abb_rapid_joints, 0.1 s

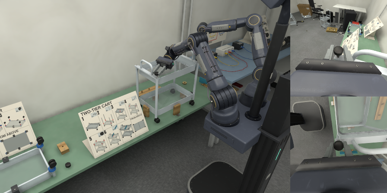R joints 0 36 28 80 145 -79 -56, 516 -122 1109, 0 0 -100, 100 1 0, 31. L joints -25 55 -17 71 120 -105 131, 517 271 1119, -24 90 -37, 97 26 -1, 31. Torso joints 586. Base. Camera -480 1123 1791, 67 -51 -55, -61 -80 -1
T_ROB_R: MoveAbsJ [0.3,36.3,28.1,79.7,144.7,-78.8,-55.7], vmax, fine, tool0;
T_ROB_R: g_MoveTo 30.7;
T_ROB_L: MoveAbsJ [-25.3,55.1,-16.9,71.2,120.3,-104.8,131.1], vmax, fine, tool0;
T_ROB_L: g_MoveTo 30.6;
Set_torso [585.6];
Set_base [0.0,0.0,0.0];

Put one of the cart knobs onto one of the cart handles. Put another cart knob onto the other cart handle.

T_ROB_R: g_MoveTo 0.0;
T_ROB_L: MoveAbsJ [-25.2,55.8,-16.7,71.1,120.6,-104.6,131.7], vmax, fine, tool0;
T_ROB_L: g_MoveTo 0.3;
Set_base [0.1,0.0,0.0];
